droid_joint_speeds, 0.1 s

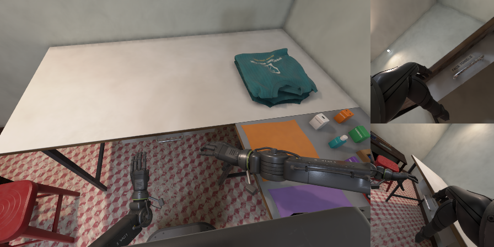R joints 19 72 -67 129 -1 -14 50, 350 -144 830, 24 29 -93, 59 72 38, 81, tips 13 -10 103, 18 89 104, 3 89 105, -10 90 102, -23 88 86. L joints -2 18 -50 66 -124 -65 148, 430 112 710, 92 -8 -39, -39 0 -92, 81, tips 12 12 103, 18 -90 104, 3 -90 105, -11 -90 102, -24 -88 85. Torso joints 733. Base. Head -9 54. Camera 124 -12 1393, 58 -9 -81, -15 -99 0

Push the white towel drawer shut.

[-1.73, -0.52, 1.53, -0.06, -1.27, 0.21, 0.70, 0.00, 0.000, 0.000, 0.000, 0.000, 0.000, 0.000, 0.000, 0.000, 0.000, 0.000, 0.000, 0.000, 0.000, 0.000, 0.000, -0.40, 0.29, 0.07, 0.48, -0.02, -0.01, -0.16, 0.00, 0.000, 0.000, 0.000, -0.012, 0.000, 0.001, 0.000, 0.000, 0.000, 0.000, 0.000, 0.000, 0.000, 0.000, 0.000, -0.001, 0.000, 0.000, 0.00, 0.00, 0.00]
